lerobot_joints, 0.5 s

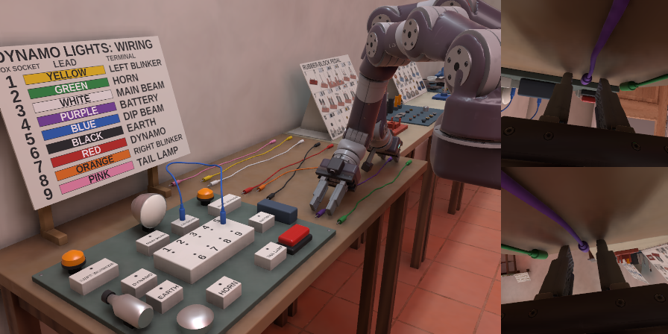R joints 5 64 24 96 81 -55 5, 380 -402 19, 1 -82 -58, 100 1 0, 32. L joints -44 77 12 71 141 -71 -15, 379 67 20, 0 83 -56, -100 0 0, 32. Torso joints 800. Base. Camera -45 954 468, 55 -77 -34, -81 -58 0
{"right_j1.pos": 5.4, "right_j2.pos": 64.3, "right_j3.pos": 24.0, "right_j4.pos": 95.8, "right_j5.pos": 81.2, "right_j6.pos": -55.3, "right_j7.pos": 5.4, "right_grip.pos": 34, "left_j1.pos": -43.8, "left_j2.pos": 76.8, "left_j3.pos": 11.6, "left_j4.pos": 71.4, "left_j5.pos": 141.0, "left_j6.pos": -70.6, "left_j7.pos": -15.3, "left_grip.pos": 34, "t1.pos": 800.1, "forward.pos": 0.0, "left.pos": 0.0, "turn_left.pos": 0.0}

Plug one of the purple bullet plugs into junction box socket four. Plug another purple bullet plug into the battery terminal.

{"right_j1.pos": 5.3, "right_j2.pos": 64.5, "right_j3.pos": 24.1, "right_j4.pos": 95.6, "right_j5.pos": 81.0, "right_j6.pos": -55.6, "right_j7.pos": 5.8, "right_grip.pos": 0, "left_j1.pos": -43.7, "left_j2.pos": 76.9, "left_j3.pos": 11.6, "left_j4.pos": 71.4, "left_j5.pos": 141.0, "left_j6.pos": -70.5, "left_j7.pos": -15.3, "left_grip.pos": 0, "t1.pos": 800.1, "forward.pos": 0.0, "left.pos": 0.0, "turn_left.pos": 0.0}
